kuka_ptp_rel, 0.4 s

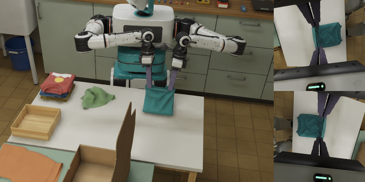R joints 99 10 -82 109 89 -92 17, 372 45 141, 20 9 -98, 97 -14 19, 5. L joints 92 51 -74 127 95 -92 -22, 385 151 140, 17 -15 -97, -97 13 -19, 4. Torso joints 282. Base. Camera 1850 -19 1184, -81 0 -59, -2 100 3

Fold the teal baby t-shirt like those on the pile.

R: PTP_REL {A1 -1.54, A2 -2.06, A3 -1.06, A4 6.28, A5 -1.17, A6 0.81, A7 8.31}
R: GRIP(6.8)
L: PTP_REL {A1 -2.23, A2 3.76, A3 -0.12, A4 8.94, A5 -0.60, A6 1.29, A7 5.00}
L: GRIP(6.3)
